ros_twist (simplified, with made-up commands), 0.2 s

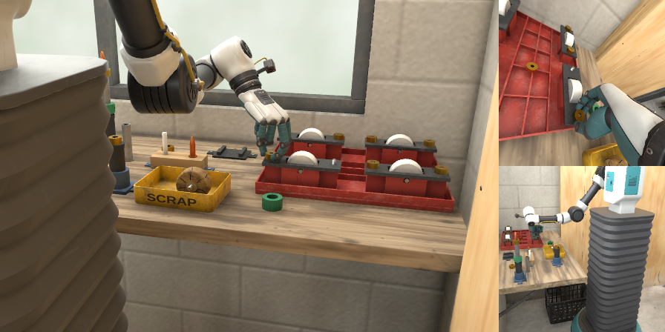R 455 -355 81, 0 0 -100, -59 -81 0, 18, tips 12 29 124, 24 63 124, 6 62 124, -10 43 56, -22 41 51. Base. Camera -547 -434 406, 93 12 -34, 13 -99 1

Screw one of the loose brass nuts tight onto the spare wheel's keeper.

twist: {linear: {x: -0.001, y: -0.002, z: -0.001}, angular: {x: 0.00, y: 0.01, z: -0.05}}
gripper: {position: 0.003}
thumb: {thumb_x: 0.000, thumb_y: 0.000, thumb_z: 0.000}
index: {index_x: 0.000, index_y: 0.000, index_z: 0.000}
middle: {middle_x: 0.000, middle_y: 0.000, middle_z: 0.000}
ring: {ring_x: 0.000, ring_y: 0.000, ring_z: 0.000}
little: {little_x: 0.000, little_y: 0.000, little_z: 0.000}
cmd_vel: {linear: {x: 0.000, y: 0.000}, angular: {z: 0.00}}
